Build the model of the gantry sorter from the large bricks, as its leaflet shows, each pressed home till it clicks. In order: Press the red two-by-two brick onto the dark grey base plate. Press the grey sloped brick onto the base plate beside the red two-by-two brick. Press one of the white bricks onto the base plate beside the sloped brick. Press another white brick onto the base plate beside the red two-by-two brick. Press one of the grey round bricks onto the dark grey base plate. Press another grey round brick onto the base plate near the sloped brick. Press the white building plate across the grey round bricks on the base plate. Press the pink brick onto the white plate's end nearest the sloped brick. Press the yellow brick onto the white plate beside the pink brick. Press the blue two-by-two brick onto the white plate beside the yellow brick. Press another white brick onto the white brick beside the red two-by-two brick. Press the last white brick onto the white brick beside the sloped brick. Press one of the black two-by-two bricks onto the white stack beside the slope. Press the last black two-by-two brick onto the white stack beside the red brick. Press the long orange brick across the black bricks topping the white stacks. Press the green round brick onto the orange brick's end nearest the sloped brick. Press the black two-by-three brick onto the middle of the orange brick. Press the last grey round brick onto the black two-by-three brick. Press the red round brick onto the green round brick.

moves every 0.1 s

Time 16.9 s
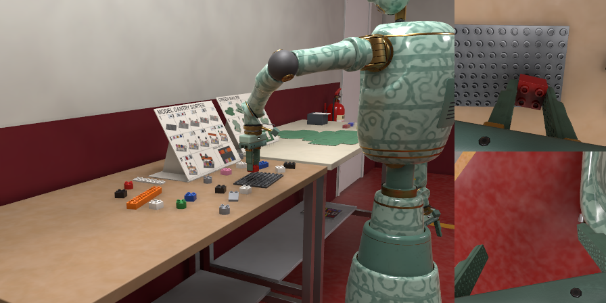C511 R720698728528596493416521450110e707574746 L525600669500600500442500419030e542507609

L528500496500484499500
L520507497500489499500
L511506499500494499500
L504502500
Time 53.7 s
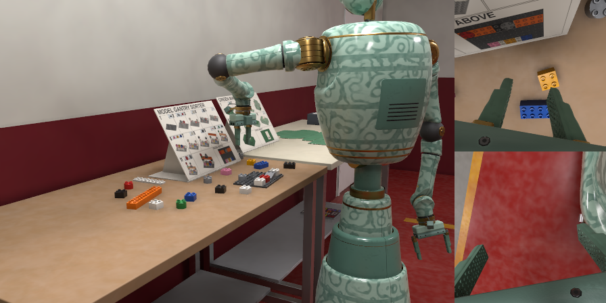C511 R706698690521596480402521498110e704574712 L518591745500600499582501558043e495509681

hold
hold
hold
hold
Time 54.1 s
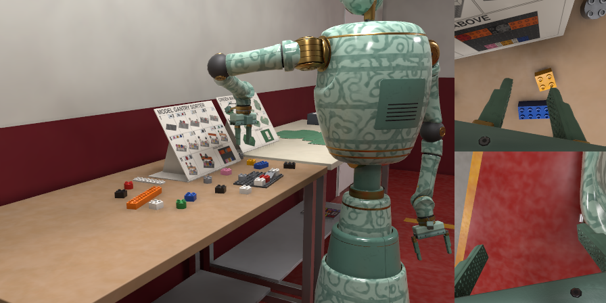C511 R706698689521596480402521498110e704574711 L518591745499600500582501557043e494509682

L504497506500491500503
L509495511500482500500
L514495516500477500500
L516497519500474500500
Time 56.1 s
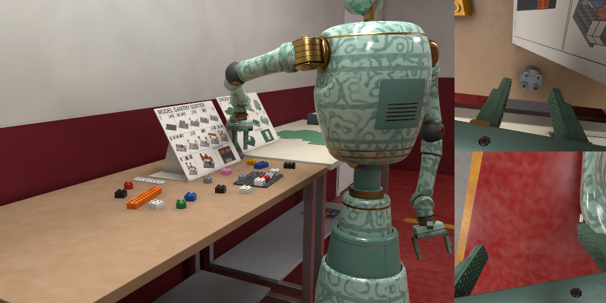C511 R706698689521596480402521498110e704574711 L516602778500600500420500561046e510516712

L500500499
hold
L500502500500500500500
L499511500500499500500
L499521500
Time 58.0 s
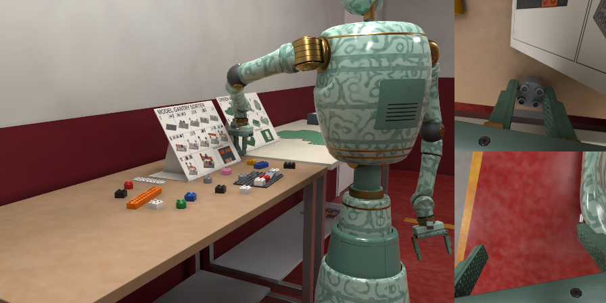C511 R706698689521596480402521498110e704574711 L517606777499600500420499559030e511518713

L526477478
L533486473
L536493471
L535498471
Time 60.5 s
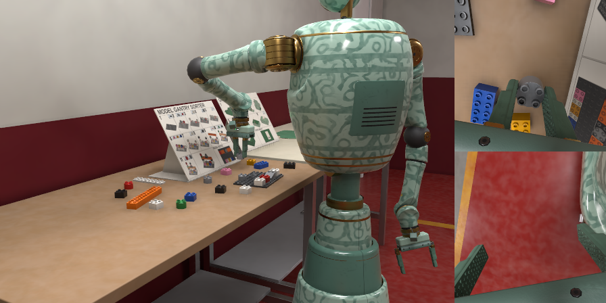C511 R676698657520596480402521499110e675574680 L513601726500600500420500560030e475512675

B481534499
B483531499
B486526499
B489520499
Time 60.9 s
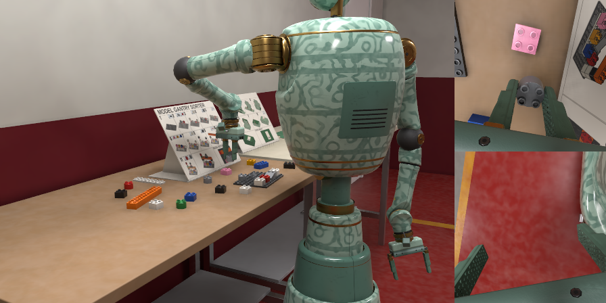C511 R667698647520596480402521499110e665574668 L504601716500600500420500560030e465512665

B492514500
B495509500
hold
hold
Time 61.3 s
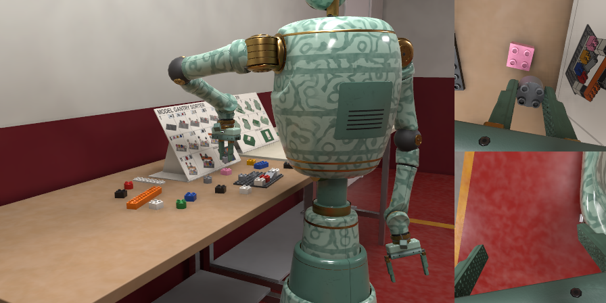C511 R663698642520596480402521499110e662574665 L500601712500600500420500561030e461512661

hold
hold
hold
hold
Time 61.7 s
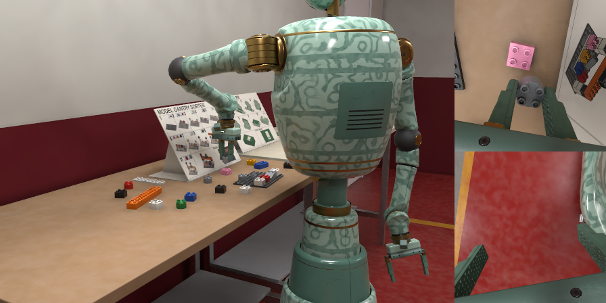C511 R663698643520596480402521499110e662574665 L500601712500600500420500561030e461512661

hold
L512499492500497500500
L524499484500494500500
L533498478500493500500
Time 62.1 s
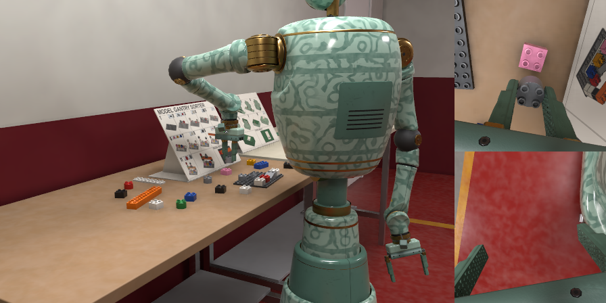C511 R663698643520596480402521499110e662574665 L505601709500600500418500557030e462512662

L537498475500492500500
L537499474500491500500
L534501476499492500500
L525506483499494500500
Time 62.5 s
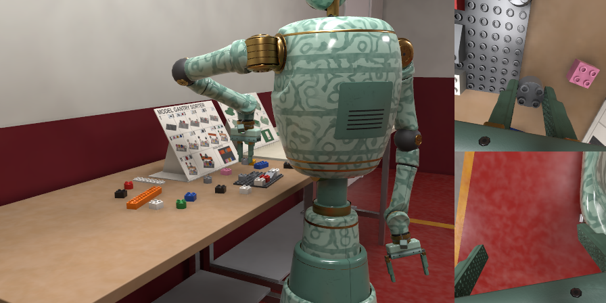C511 R663698643520596480402521499110e662574665 L520601698499600500411499546030e464513665

L516510490
L507508495500498499500
hold
hold
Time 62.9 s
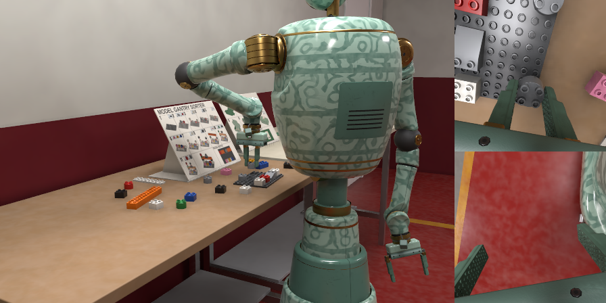C511 R663698643520596480402521499110e662574665 L524604695500600500410500543030e466516667

hold
L501506498
L502512496
L502511497
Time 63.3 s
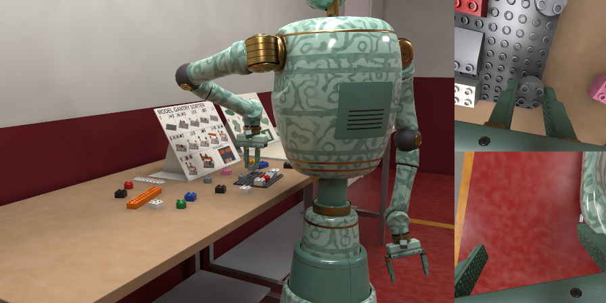C511 R663698643520596480402521499110e662574665 L524607695500600500410500543030e467518667

L501507499
L500504500
L500503499
L500503499
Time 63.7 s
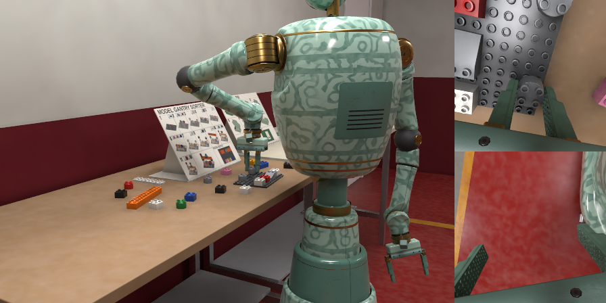C511 R663698643520596480402521499110e662574665 L525609695500600500410500543030e467519667

L500504500
L500505500
L500508500
L500509500
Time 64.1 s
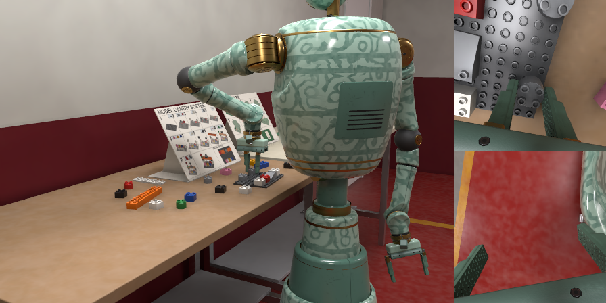C511 R663698643520596480402521499110e662574665 L525610694500600500410500543030e468520667

L499509500
hold
hold
L499505500
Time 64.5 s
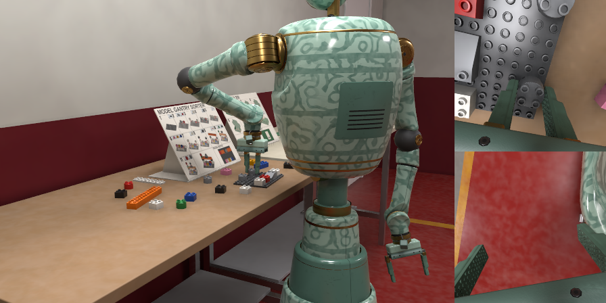C511 R663698642520596480402521499110e662574665 L525610694500600500410500543030e468520667

L499502500
L500501500
hold
hold
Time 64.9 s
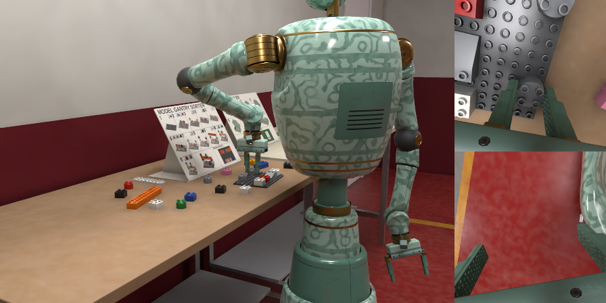C511 R663698643520596480402521499110e662574665 L525610694500600500410500543030e468520667

L500501500500500500510
hold
hold
hold
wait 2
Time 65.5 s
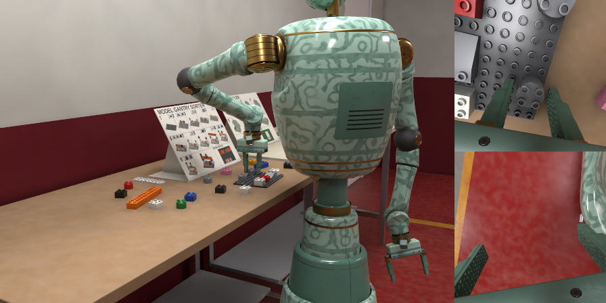C511 R663698643520596480402521499110e662574665 L525611695500600500410500543040e468521667

L493484497500499500506
L486470492500497500500
L475466484499492500500
L466470476499487500500
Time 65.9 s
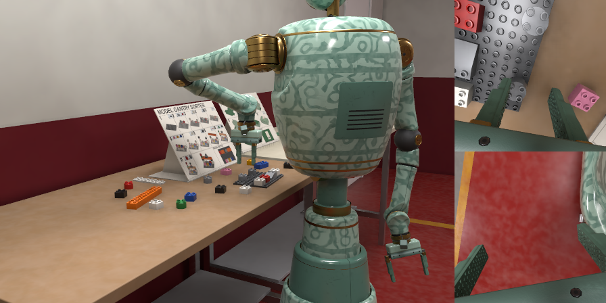C511 R663698643520596480402521499110e662574665 L517599690500600499407500536046e461514661

L460476471498484500500
L459483468498482501500
L461488469498481501500
L462491471498480501500
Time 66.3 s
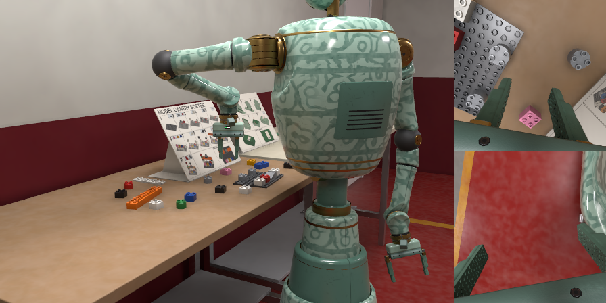C511 R663698643520596480402521499110e662574665 L499592677500600498400500510046e451507638

L463495472498480500500
L465498473498480500500
L465500475498481500500
L466502476498481500500
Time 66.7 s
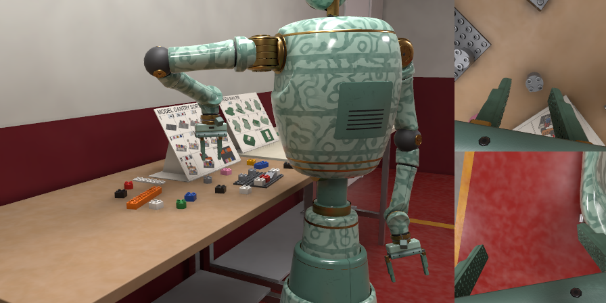C511 R663698643520596480402521499110e662574665 L486591668501600496401501484046e448504616

L466503478498481500500
L465503479498481500500
L464503480498481500500
L464504482498481500500
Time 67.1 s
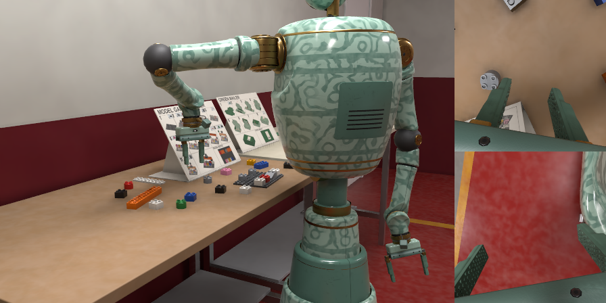C511 R663698643520596480402521499110e662574665 L470593658504600494410501456046e450503601

L462504485498481500500
L459505488498480500500
L456506493499481500500
L454508500499481500500
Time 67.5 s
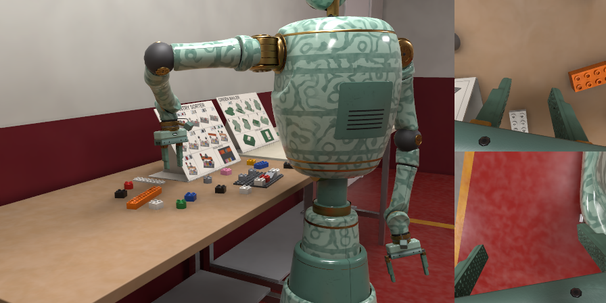C511 R663698643520596480402521499110e662574665 L450595653507600493429500430046e452502596

L454510512499481499500
L455511523499483499500
L459511531499485500500e491504545
L465511535499488501500
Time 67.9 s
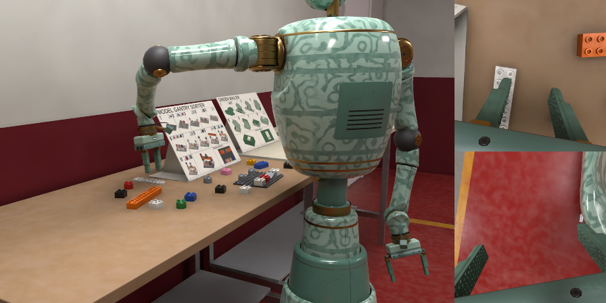C511 R663698643520596480402521499110e662574665 L432600664511599494449500414046e449504609

L474508535500494501500
L486507527
L494503516
L498501506
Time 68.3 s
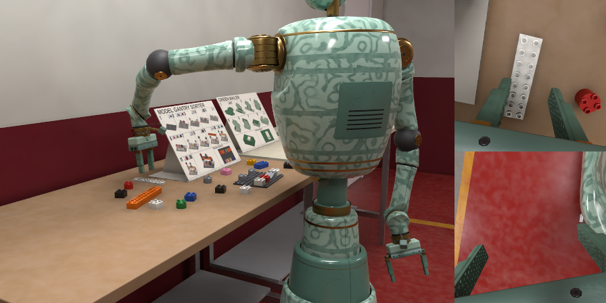C511 R663698643520596480402521499110e662574665 L426603674511599494451500413046e448506625

hold
hold
L502507504
L504513507
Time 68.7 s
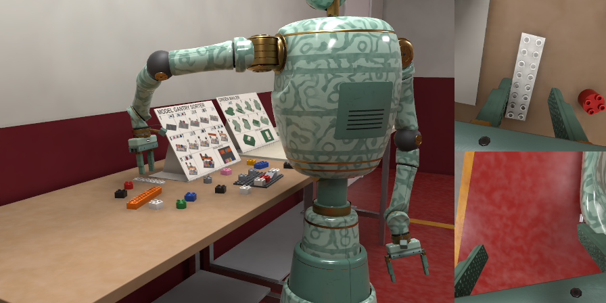C511 R663698643520596480402521499110e662574665 L426605675511599494451500413046e449507626

L504517506500499500500
L502517503
L501515501
L500512500
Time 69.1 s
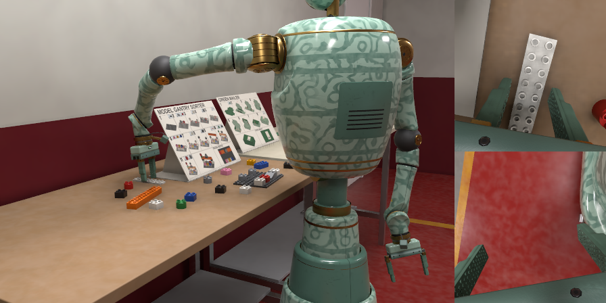C511 R663698643520596480402521499110e662574665 L427612676511599494452500412046e450511631

L500506500
hold
hold
L500500499500500500472
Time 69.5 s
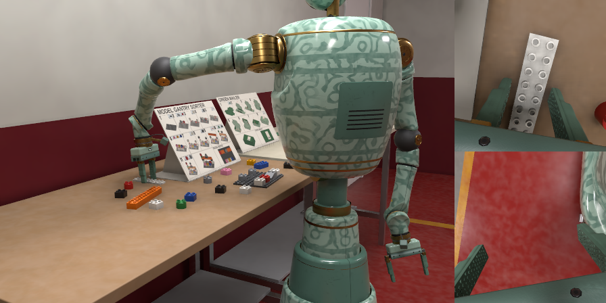C511 R663698643520596480402521499110e662574665 L427613676511599494452500412046e450512631

hold
L500500500
hold
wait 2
L500494498
